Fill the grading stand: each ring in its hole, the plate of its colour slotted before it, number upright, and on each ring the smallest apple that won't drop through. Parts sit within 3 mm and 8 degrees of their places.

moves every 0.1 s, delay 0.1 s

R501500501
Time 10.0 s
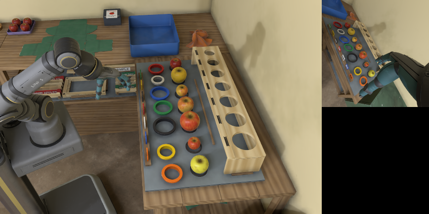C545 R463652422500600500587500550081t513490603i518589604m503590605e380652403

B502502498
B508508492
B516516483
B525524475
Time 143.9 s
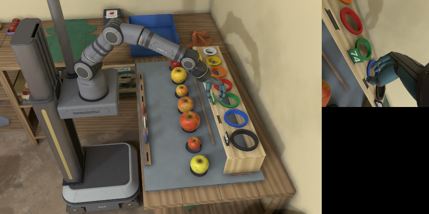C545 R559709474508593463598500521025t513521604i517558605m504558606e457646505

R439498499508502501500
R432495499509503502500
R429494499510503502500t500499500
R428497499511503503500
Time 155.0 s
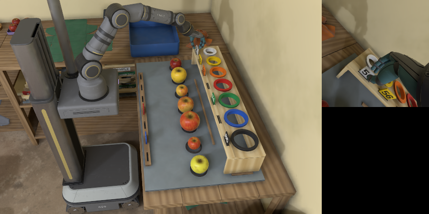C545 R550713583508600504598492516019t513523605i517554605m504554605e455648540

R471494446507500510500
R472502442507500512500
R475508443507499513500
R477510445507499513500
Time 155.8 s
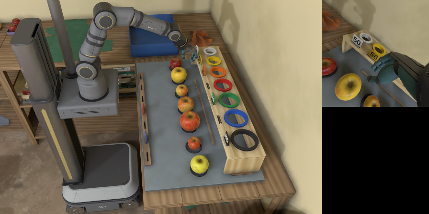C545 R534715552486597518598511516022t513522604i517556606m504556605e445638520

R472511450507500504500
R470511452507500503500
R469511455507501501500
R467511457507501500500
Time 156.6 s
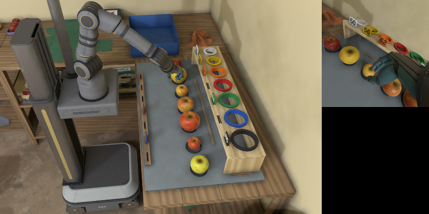C545 R515721525484593533598511517022t513522604i517556606m504556605e433634514

R455513462507503496500
R452515462507503496500
R448517460508504495500
R446519459508504495500
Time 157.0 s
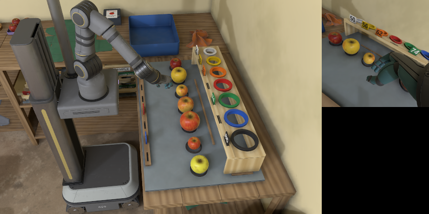C545 R501725513489591540599506514022t513522604i517556606m504556605e427633514

R447522457507503496500
R451524458507503497500
R462526466
R475526476504501500500
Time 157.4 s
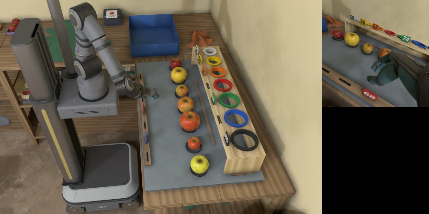C545 R486732500495588548599500510022t513522604i517556606m504556605e426633511

R487520487
hold
R498505497
hold
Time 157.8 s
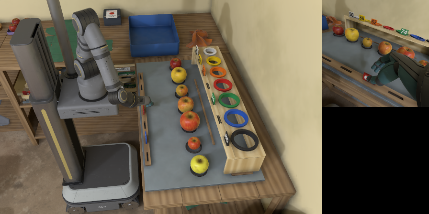C545 R481738496495586550599500510022t513522604i517556606m504556605e430635504

hold
hold
R501500500
hold
R502500501
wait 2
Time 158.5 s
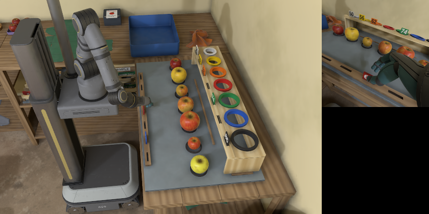C545 R481738496495586550599500510022t513522604i517556606m504556605e430635503

hold
hold
R500508501499500499500t500506500i500494500m499495500
R500515501
R500519501i500494500m500495500e508506483
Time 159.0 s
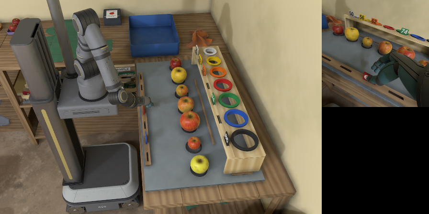C545 R481739496495587550599500510017t513524605i517554606m503554605e431635503

R500518500t500505500i500494500m500495500e507507483
R500513500t500504500i500494500m500495500
Rt500504500i500494500m500495500
Rt500505500i500494499m500495500
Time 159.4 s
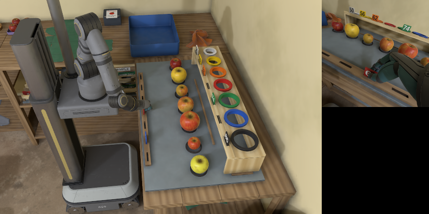C545 R481744496495587549599499510005t513530605i517547606m503548605e433637498

Rt499500500i500497500m500495500
Rt500503498i500496498m500499499
Rt500508497i500494498m500499499
Rt501513495i499492496m500499498
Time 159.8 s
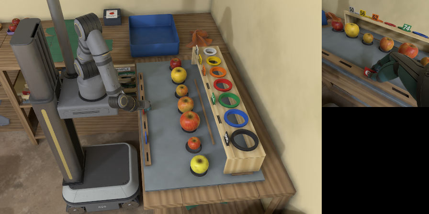C545 R481744496496587549599499510002t513530605i518544606m503545605e433637498

Ri499493497
Rm500497498
Rt501511497i500492497
R502497500t501510497
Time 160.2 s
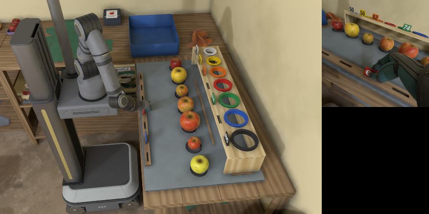C545 R481745496495587549599499510001t513532604i517544606m503546605e433637498

R506488501
R513476503
R529468506500500499500
R544465509
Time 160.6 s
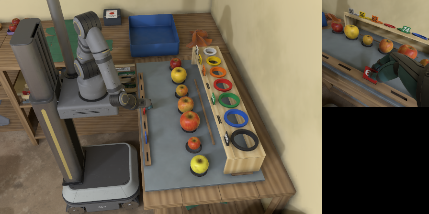C545 R483741497495587549599500510001t513532604i518544606m503545605e432636500

R556466512
R562467514500500499500
R565468515501500498500
R566469515
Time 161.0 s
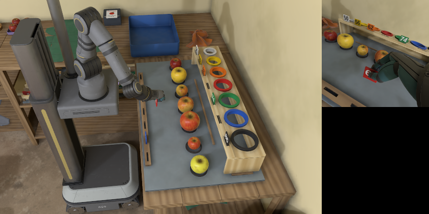C545 R496732500496587549599499510001t513532604i519544606m503545605e432635505

R566470514
R566470514501500498500
R567471514
R567472515500501497500
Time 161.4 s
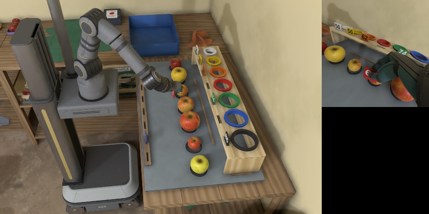C545 R519721504497587550599498511001t513532604i519544606m503545605e437636504

R567473515
R567474515
R565476514500500498500
R561480513501500498500
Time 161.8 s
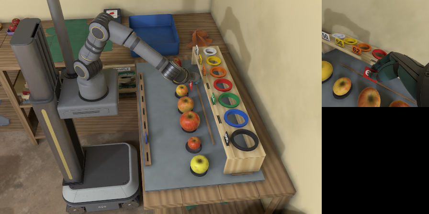C545 R539713509498587550599496510001t513532604i519544606m503545605e446640503

R554486511
R545493509
R531502506
R518509503
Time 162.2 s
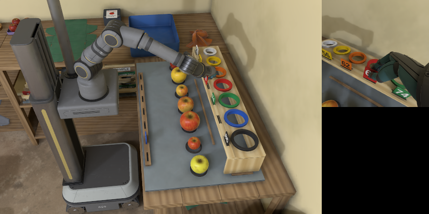C545 R556709513499586550599495511001t513532604i519544606m503545605e457647502

R508510501
R503508500
hold
hold
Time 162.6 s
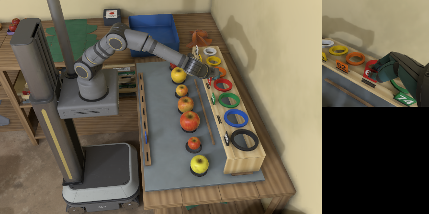C545 R559711514500586550599494510001t513532604i519544606m503545605e460650502

hold
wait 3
R499499499t501511496i498491496m501498499
hold
hold
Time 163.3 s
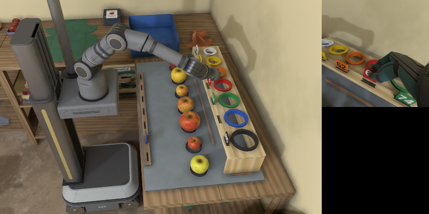C545 R559712513500586550599494510001t513532604i518544606m503545605e460650502

hold
hold
R499501500499501500500
R498503500499503500500
R497505500499505500500
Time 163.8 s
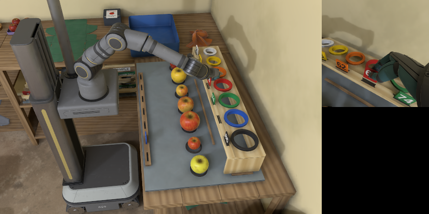C545 R559712513500586550599494510001t513532604i517544605m504546605e460650502

R498506500
R499507500
R500508500
R500508499
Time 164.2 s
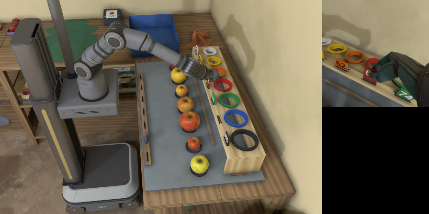C545 R558713513502587550600494506001t513532604i517544605m504546605e459649502

R500508500
R500508500
R500508500
R500507500
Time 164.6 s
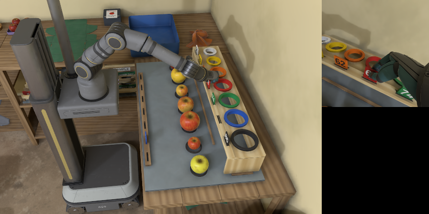C545 R558716513502587550600494506001t513532604i517544605m504546605e460650502

R500505500
R500503500
hold
hold
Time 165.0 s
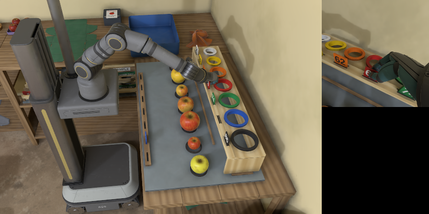C545 R558718513502587550600494506001t513532604i517544605m504546605e460650501

hold
Rt501508498i500494498m500499500
R500501500t500503499i500498499
Rt500499500i500501500m500501500
Rt500499500i500501500
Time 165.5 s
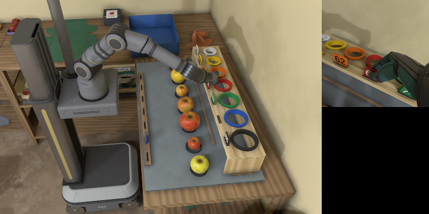C545 R558718513502587550600494506002t513531604i517545606m504546605e460650501

R500499500t500498500i500502500m500502500
R499495499t500498500i500502500m500503500
R497483497499500500500t500494500i500507500m500506500
R491472493498500500500t500493500i500510500m500508500
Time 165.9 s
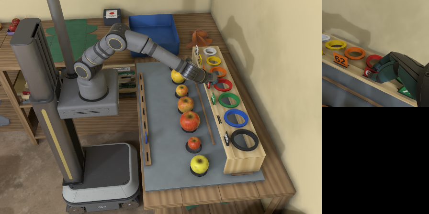C545 R558718513502587550600494506006t513529604i517547606m504548605e460650501

R477472481495500500500m500507500
R461481469493499500500
R449494458491499501500i501502500
R443503453490499501500
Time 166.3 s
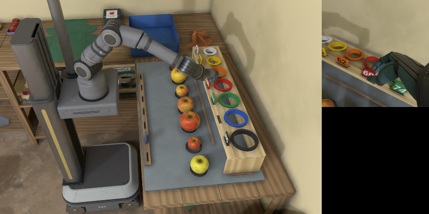C545 R553711509502589546600494506021t513523604i517556606m504556605e455645502

R442510452489499501500
R441514452488499501500
R442517452487499501500
R442518453487499501500
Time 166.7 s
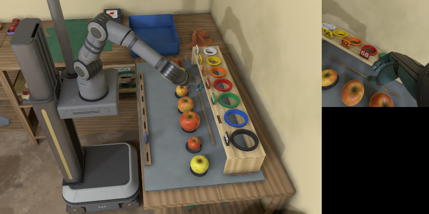C545 R535713494502593536600495507022t513523604i518557606m504556605e444639503

R442520453487499501500
R442521453487499501500
R442522453487500501500
R443523454487500501500
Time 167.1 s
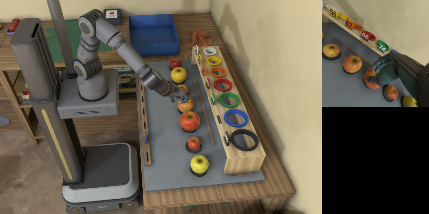C545 R518719479501597523600496509022t513523604i518557606m504556605e436636504

R443524454487500501500
R444526455488499501500
R446527456489499501500
R450529459490499501500
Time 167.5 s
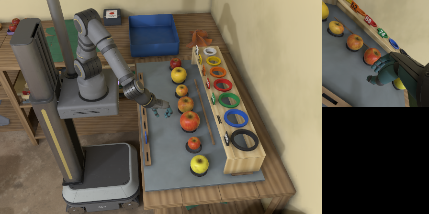C545 R500726465501600510600498509022t513523604i518557606m504556605e432635503

R461529468
R474528478495500501500
R486520488
R494512495
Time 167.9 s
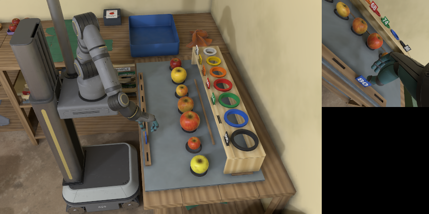C545 R487735453501600501599499510022t513523604i518557606m504556605e431637498

hold
R500502500
hold
hold
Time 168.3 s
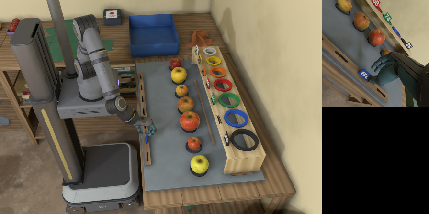C545 R485738452500600500600500510022t513523604i518557606m504556605e432637496

hold
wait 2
R501507500t500505500i500494500m500496500
R501514500
R501519500t500505500i500493500m500495500
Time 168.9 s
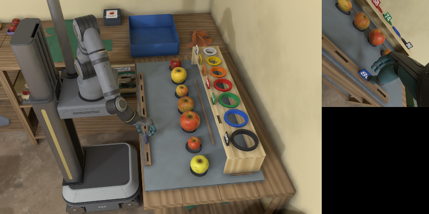C545 R485739452500600500599500510018t513524605i518555606m504555605e432638496

R501518500t500505500i500493499m500495500
R501513500t500504500i500493499m500495500
Rt500504500i500494500m500495500
Rt500504500i500495500m500495500
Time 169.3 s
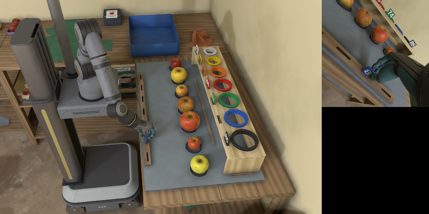C545 R485743452500600500600500510007t513529605i518547605m504550605e434639493

Rt499500500i499500500m500495500
Rt500499500i500501499m500495500
Rt500505499i499496499m500500499
Rt501510497i500493498m500500499
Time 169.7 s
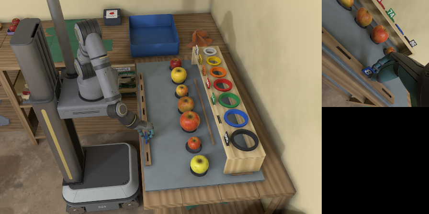C545 R485744452500600500600500510003t513529605i518546605m504544606e434640492

Rt501515495i499491497m500499498
Rt501512496
Ri499491497m500496498
R501498500
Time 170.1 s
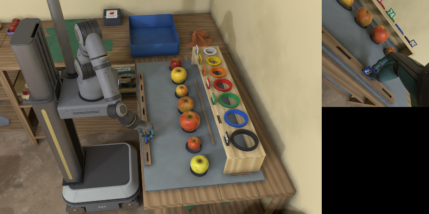C545 R485744452500600500600500510001t513532604i517544606m504546605e434640492

R506487500m500497499
R514476499
R531468497
R547467495500500499500
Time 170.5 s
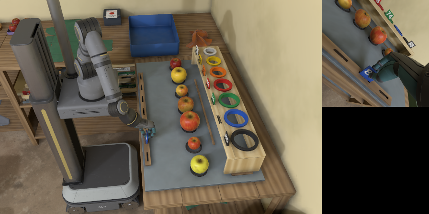C545 R487740452500600500600500510001t512532605i518544606m503546605e433639494

R560469493
R567472491
R569473490500500499500
R570474491500500498500
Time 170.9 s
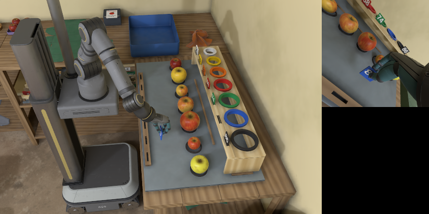C545 R504731450501600500599499510001t512532605i518544606m503546605e437640495

R570475494
R570475498
R570474504500500498500
R568472511
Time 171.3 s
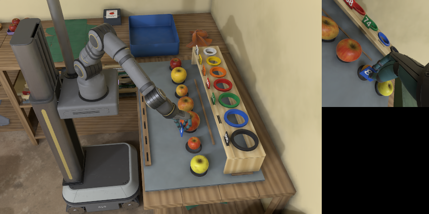C545 R526723448502600500599498510001t512532605i518544606m503546605e447645492

R566470519500500497500
R563469525
R559470525500501497500
R555474523
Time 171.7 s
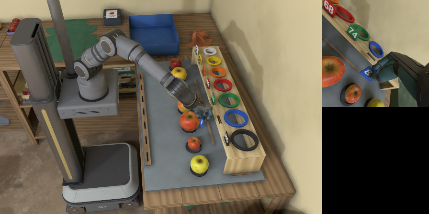C545 R546714453503600501599496510001t512532605i518544606m503546605e456651492

R550481518
R542490513500500498500
R530500507
R517508504
